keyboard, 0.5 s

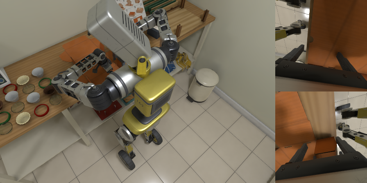R -121 964 881, -9 99 -6, 64 1 -77, 95. L -189 991 813, 16 98 13, -64 0 77, 110. Base. Camera 1007, 1 84 55, 100 -2 0

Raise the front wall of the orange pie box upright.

R> a20 r28 w24
